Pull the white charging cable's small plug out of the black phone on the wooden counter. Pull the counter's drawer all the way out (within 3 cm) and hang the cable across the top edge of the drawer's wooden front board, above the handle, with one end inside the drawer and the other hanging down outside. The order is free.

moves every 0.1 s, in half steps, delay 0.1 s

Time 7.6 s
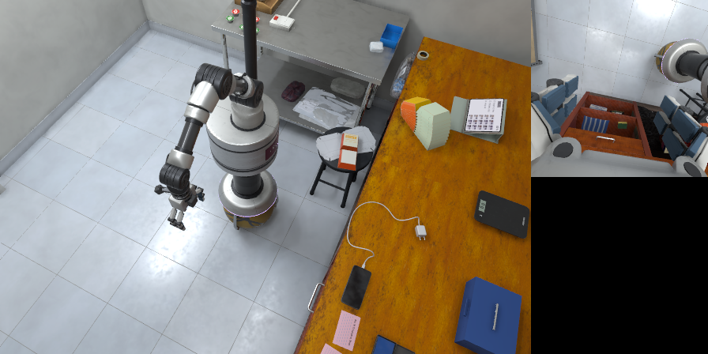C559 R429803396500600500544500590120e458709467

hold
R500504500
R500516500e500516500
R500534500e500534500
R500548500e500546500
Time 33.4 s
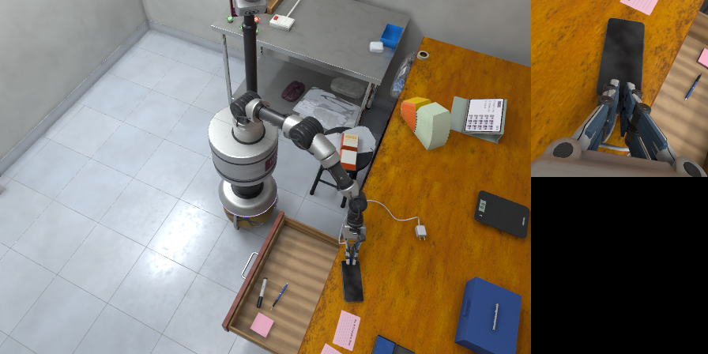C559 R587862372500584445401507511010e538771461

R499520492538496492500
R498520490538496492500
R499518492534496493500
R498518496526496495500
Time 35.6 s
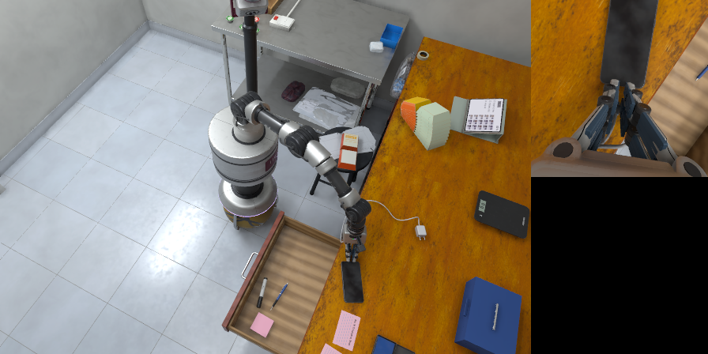C559 R588856376507594467401511510010e534770457

R508398527492496488500
R517390528489496485500
R524388524487494482500
R529388522485494481500
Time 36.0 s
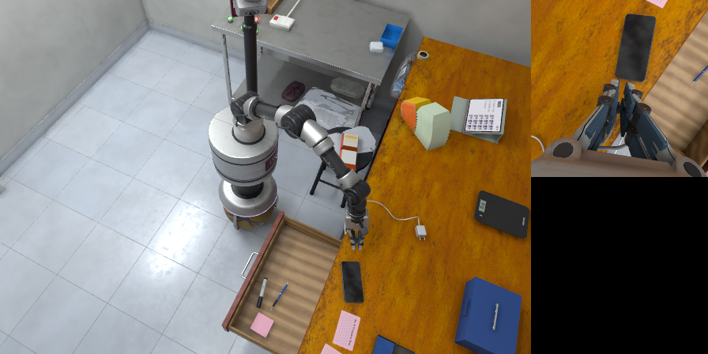C559 R591834382518590460403522505010e528750466

R531388521485494481500
R531390521484494479500
R533388520483494477500
R531388521483494477500
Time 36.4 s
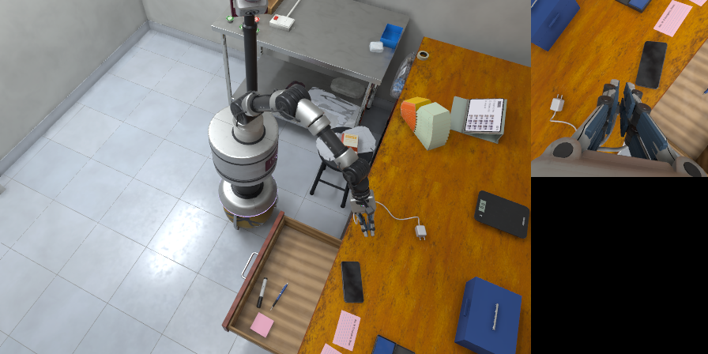C559 R598810386533580451407537497010e522737476

R533388520483494477500
R533388520482494475500
R533388520482494475500
R531388521480494476500
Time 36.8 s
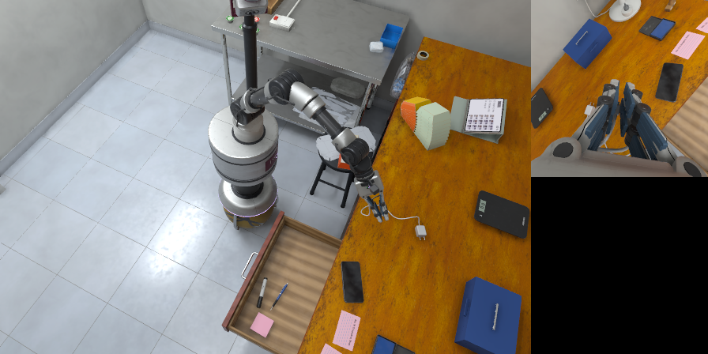C559 R604789390547568444414550489010e518730482

R530388519480494476500
R533388520481494473500
R533386520481494473500
R533388520481494473500
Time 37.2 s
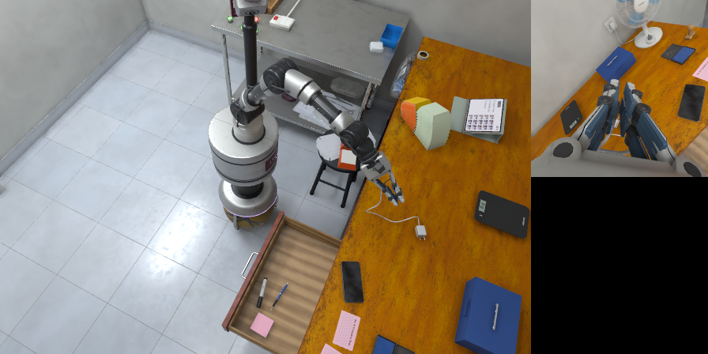C559 R611763395561548437426564477010e512724491

R533388520481494471500
R533388520481494471500
R534388522481494471500
R533386520481494471500
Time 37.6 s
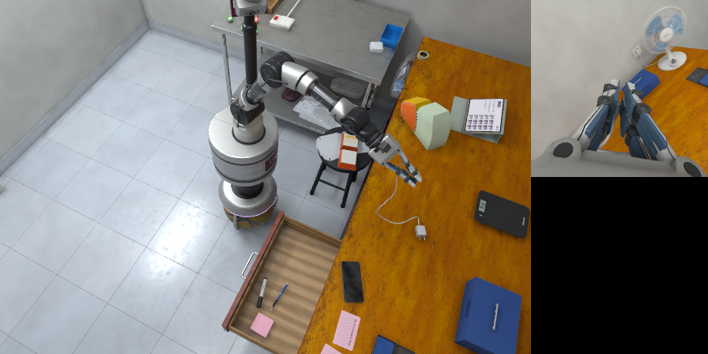C559 R617742398571528435440572466010e511722494

R533388520481494471500
R535388519480494470500
R535390519480494470500
R535390519480494470500
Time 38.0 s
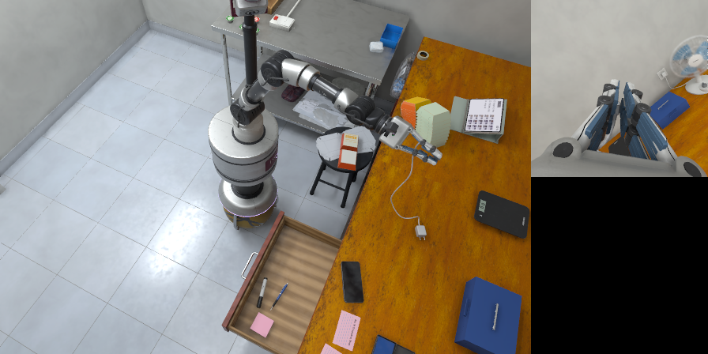C559 R624718402577504436457577453010e511722496

R536388521479494468500
R536390521480494465500
R535392519480494465500
R533400516478494466500
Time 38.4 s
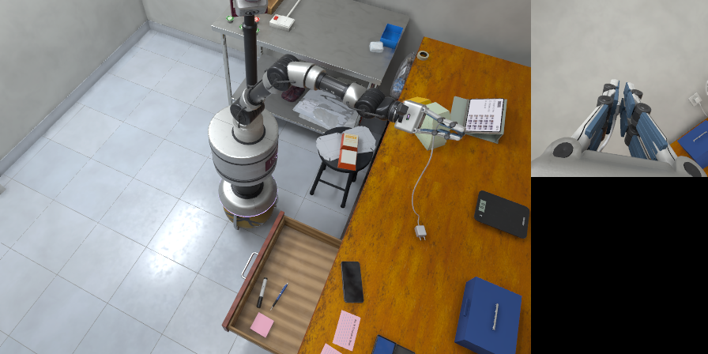C559 R632692407577474442480577439010e519726493

R531406517478494466500
R524424514483494471500
R512438512485496476500
R499452513488498483500
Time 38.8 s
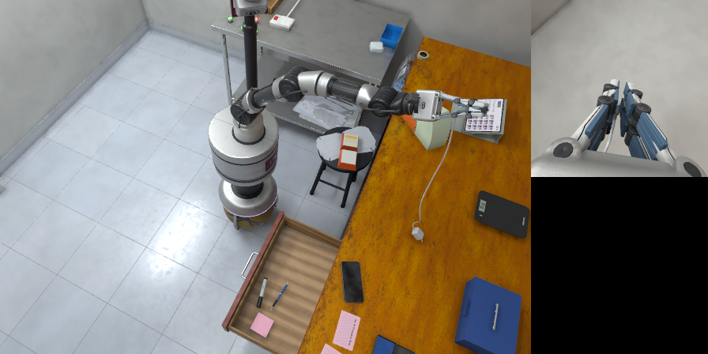C559 R637675410571451450498570429010e529735487

R490460513492498488500
R485466511497500493500
R483468510498500495500
R483470512496500495500
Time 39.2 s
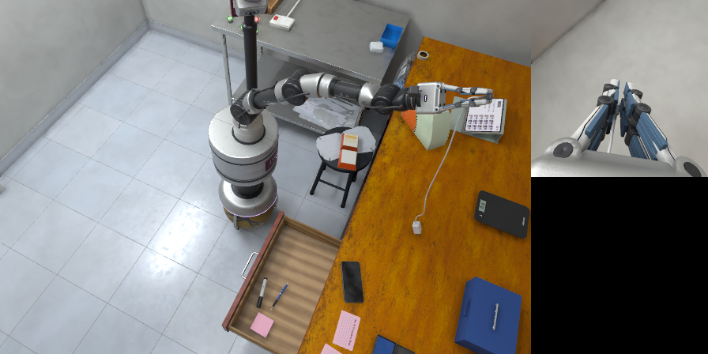C559 R635668412568444452503567426010e529735487

R483474512
R490484507499500498500
hold
hold
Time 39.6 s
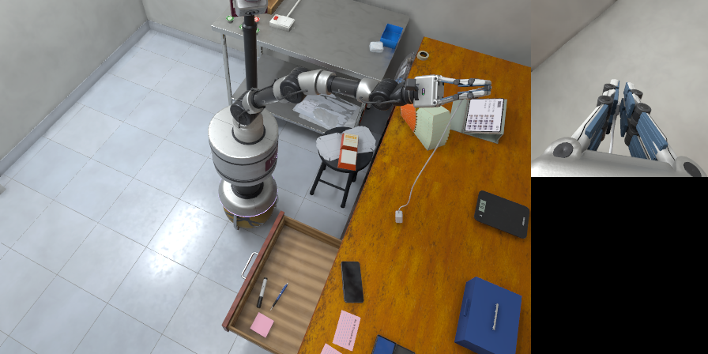C559 R633664414567443453504566425010e528734488

hold
hold
hold
hold
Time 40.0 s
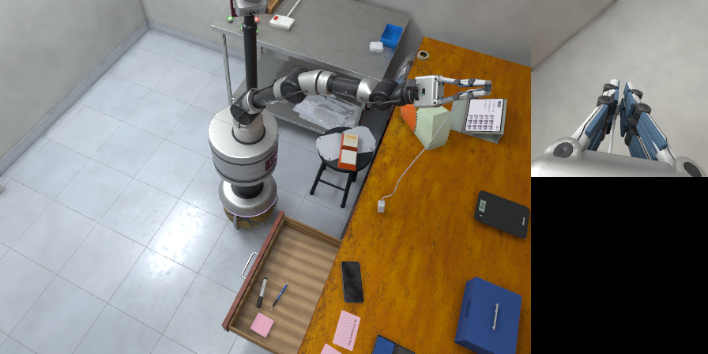C559 R633664414567443453504566425010e528734488

hold
hold
hold
hold
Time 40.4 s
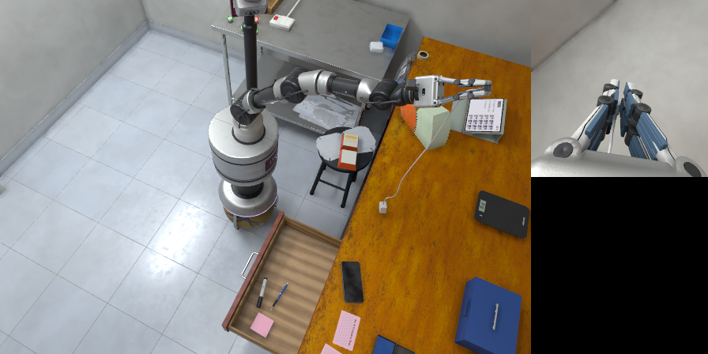C559 R633664414567443453504566425010e528734488

hold
hold
hold
hold
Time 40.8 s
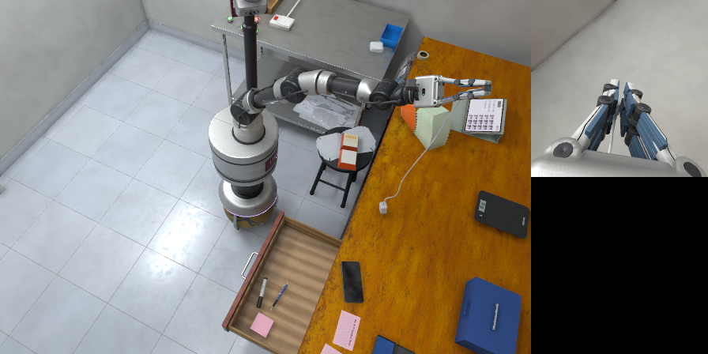C559 R633664414567443453504566425010e528734488

hold
hold
hold
hold
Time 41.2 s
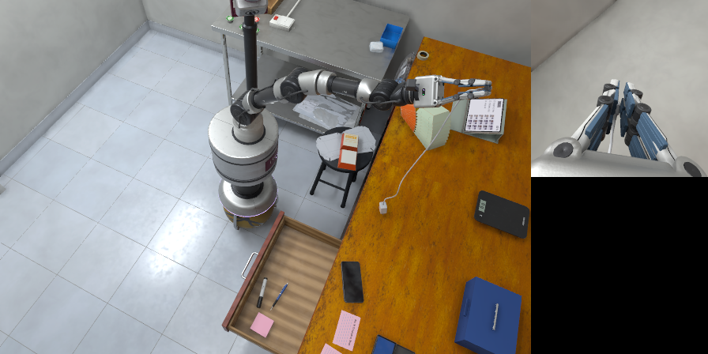C559 R633664414567443453504566425010e528734488

R486480508498500496500
R474460516496500495500
R459450516496502495500
R451456504498504496500
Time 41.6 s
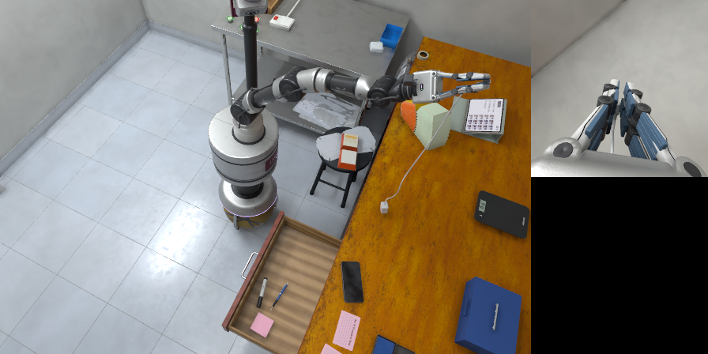C559 R628658416565440454505564424010e526732489

R436470478500510500500
R422484452502514504500
R412494434503516503500
R410498431503518503500
